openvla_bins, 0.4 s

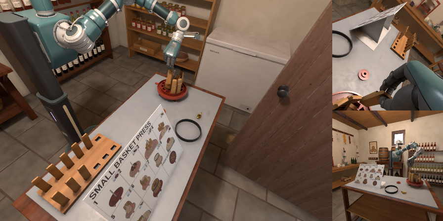R 31 -255 921, -12 68 72, -43 62 -65, 6, tips 15 35 124, 24 56 125, 7 55 125, -10 42 56, -22 42 51. Base. Camera 1549, 8 -69 -72

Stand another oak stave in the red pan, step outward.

124 157 158 128 128 128 0 128 128 128 128 128 128 128 128 128 128 128 128 128 128 128 128 128 128
